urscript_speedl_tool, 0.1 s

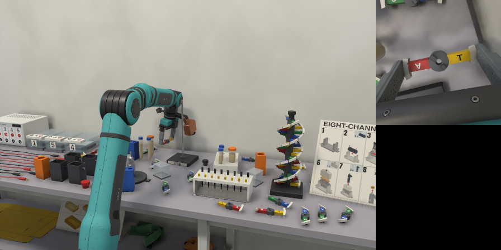R -116 511 1690, -17 98 11, 48 -1 88, 99. Base. Camera 590, 0 25 97, 100 1 0

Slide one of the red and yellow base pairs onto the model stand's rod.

speedl(in_tool([-0.077, -0.047, -0.237, 0.01, -0.49, -0.53]), a=5)
rq_move(49)
set_base([0.000, 0.000, 0.00])
